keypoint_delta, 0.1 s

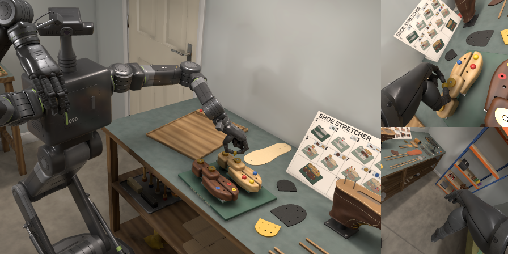R -317 444 930, 0 100 0, 74 0 -68, 96, tips 15 -12 123, 21 106 124, 4 106 125, -13 107 122, -28 104 102. L 232 895 1454, 0 100 0, -100 0 -3, 6, tips 18 -32 107, 19 -60 108, 7 -45 63, -10 -43 56, -22 -42 51. Base. Camera 1022, 3 47 88, 100 -6 0

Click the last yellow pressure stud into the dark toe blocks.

R500500500 L495500429506500503494500499t500493496i501508496m500500501r500500500l501501501 B500500500
